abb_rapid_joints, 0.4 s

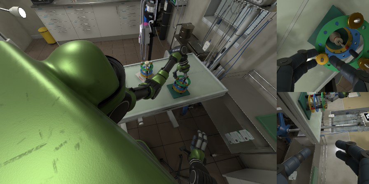R joints -25 -35 144 0 -68 1, 408 -72 197, 90 40 -17, 16 7 99, 49, tips 0 -34 145, 12 33 146, -12 33 146. L joints 13 42 68 42 -108 101, 692 295 170, 0 0 -100, 17 -99 0, 22, tips 0 21 145, 12 -19 147, -12 -18 146. Torso joints 655. Base. Head 52 57. Camera 77 56 812, 34 43 -84, 79 -62 0
T_ROB_R: MoveAbsJ [-24.8,-35.5,143.8,-0.2,-68.0,0.7], vmax, fine, tool0;
T_ROB_R: g_MoveTo 49.3;
T_ROB_R: Set_thumb [0.0,-33.6,145.2];
T_ROB_R: Set_index [11.5,32.8,146.4];
T_ROB_R: Set_middle [-11.5,32.8,146.4];
T_ROB_L: MoveAbsJ [13.5,42.3,68.4,42.2,-107.8,100.7], vmax, fine, tool0;
T_ROB_L: g_MoveTo 22.4;
T_ROB_L: Set_thumb [0.0,20.8,145.1];
T_ROB_L: Set_index [11.5,-19.5,146.7];
T_ROB_L: Set_middle [-11.5,-18.0,146.1];
Set_torso [655.1];
Set_base [0.0,0.0,0.0];
Set_head [51.9,56.6];

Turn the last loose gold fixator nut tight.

T_ROB_R: MoveAbsJ [-24.7,-35.5,143.8,-0.2,-68.0,0.6], vmax, fine, tool0;
T_ROB_R: Set_thumb [0.0,-33.8,145.2];
T_ROB_R: Set_index [11.5,33.1,146.4];
T_ROB_R: Set_middle [-11.5,33.1,146.4];
T_ROB_L: MoveAbsJ [10.8,32.9,84.9,22.4,-84.1,147.8], vmax, fine, tool0;
T_ROB_L: g_MoveTo 19.1;
T_ROB_L: Set_thumb [0.0,19.5,145.2];
T_ROB_L: Set_index [11.5,-17.7,146.8];
T_ROB_L: Set_middle [-11.5,-18.1,146.2];
Set_base [0.2,0.0,0.0];
